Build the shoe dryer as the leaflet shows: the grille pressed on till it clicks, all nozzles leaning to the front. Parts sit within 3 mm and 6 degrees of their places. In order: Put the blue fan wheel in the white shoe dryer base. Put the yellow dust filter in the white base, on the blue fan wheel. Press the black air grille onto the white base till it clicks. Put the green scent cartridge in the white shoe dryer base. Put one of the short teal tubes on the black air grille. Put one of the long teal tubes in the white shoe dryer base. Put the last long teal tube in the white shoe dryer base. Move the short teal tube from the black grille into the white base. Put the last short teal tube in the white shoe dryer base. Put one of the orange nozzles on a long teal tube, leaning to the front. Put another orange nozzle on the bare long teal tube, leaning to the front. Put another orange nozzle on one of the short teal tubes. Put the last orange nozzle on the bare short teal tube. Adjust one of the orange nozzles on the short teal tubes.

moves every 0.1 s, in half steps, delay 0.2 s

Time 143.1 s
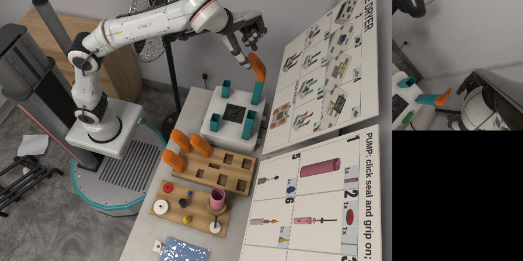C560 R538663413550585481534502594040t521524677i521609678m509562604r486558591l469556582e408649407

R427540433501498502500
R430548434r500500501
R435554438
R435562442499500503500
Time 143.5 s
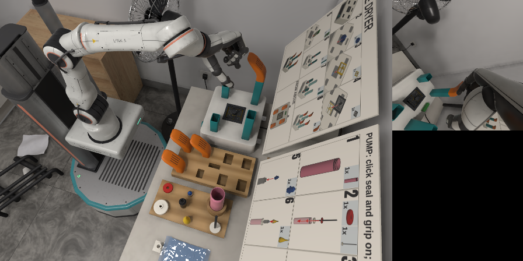C560 R523670398551584482533500594040t521524677i521609678m509561605r486557594l470556584e392645407

R436566444
R439568444499500503500
R443570446
R445574450501500502500
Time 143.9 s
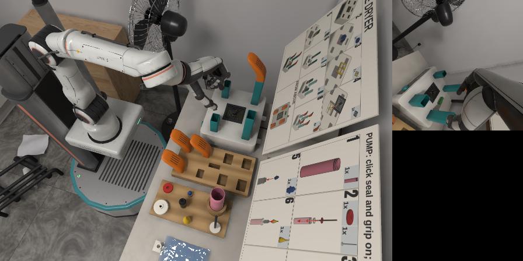C560 R509683385551584483532500595040t521524677i521609678m509561605r486557594l470556584e381643410

R448578453
R450582454
R458582458499500503500
R468580466
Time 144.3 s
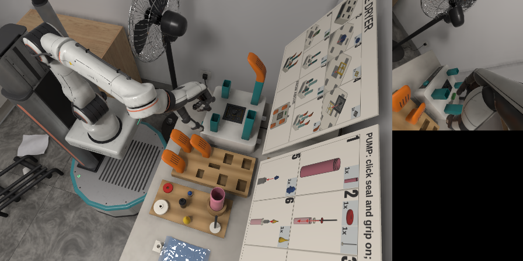C560 R498700375551584484532499595040t521524677i521609678m509561605r486557594l470556584e376643413

R477578472
R487568480499500503500
R495554489
R501542494
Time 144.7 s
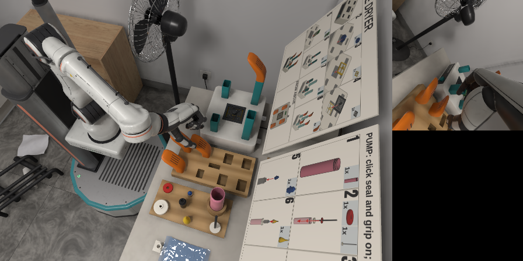C560 R492717368551585484532499595040t521524677i521609678m509561605r486557594l470556584e377643412

R502528496
R502516499
R500508500
hold
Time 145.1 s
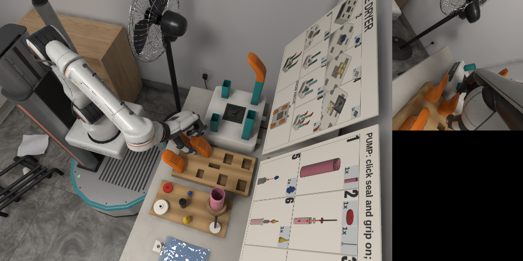C560 R492726366550585484531499595040t521524677i521609678m509561605r486557594l470556584e379643410

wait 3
R500500500
R501500502
hold
hold
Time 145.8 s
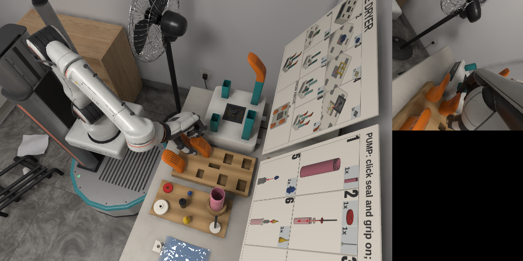C560 R492727366550585484532499595040t521524677i521609678m509561605r486557594l470556584e380643410

hold
Rt500506500i500495500
hold
Rt500506500i500495500
Rt500505500i500495500
Rt500504500i500495500
